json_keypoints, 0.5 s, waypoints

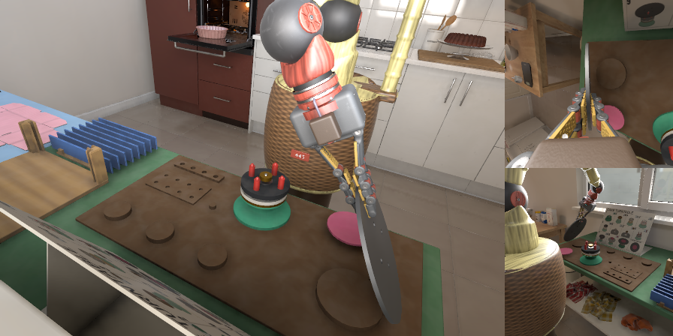R 587 200 208, -4 55 -83, 9 -83 -55, 6. Camera 998 178 483, -78 -33 -53, -43 90 7
{"arm": {"points": [591.0, 134.0, 307.9, 585.7, 210.9, 215.0, 587.9, 189.5, 200.8]}}

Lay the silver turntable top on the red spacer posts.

{"arm": {"points": [538.0, -17.8, 260.6, 535.2, 87.8, 202.8, 536.2, 76.5, 185.8]}}
